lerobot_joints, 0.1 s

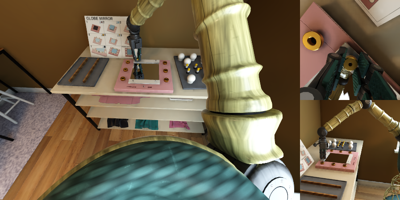R joints 131 8 15 79 -20 -55 9, 889 -182 63, 1 0 -100, 12 -99 0, 23. Torso joints 461. Base. Head -19 52. Camera 121 -25 522, 58 -20 -79, -33 -95 0
{"j1.pos": 130.7, "j2.pos": 8.1, "j3.pos": 15.2, "j4.pos": 78.8, "j5.pos": -20.5, "j6.pos": -54.5, "j7.pos": 9.4, "grip.pos": 21, "t1.pos": 460.6, "forward.pos": 0.0, "left.pos": 0.0, "turn_left.pos": 0.0, "pan.pos": -19.1, "tilt.pos": 52.3}

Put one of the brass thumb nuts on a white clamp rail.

{"j1.pos": 130.6, "j2.pos": 8.3, "j3.pos": 15.3, "j4.pos": 78.9, "j5.pos": -20.6, "j6.pos": -54.7, "j7.pos": 8.8, "grip.pos": 31, "t1.pos": 460.4, "forward.pos": 0.0, "left.pos": 0.0, "turn_left.pos": 0.0, "pan.pos": -19.0, "tilt.pos": 52.3}
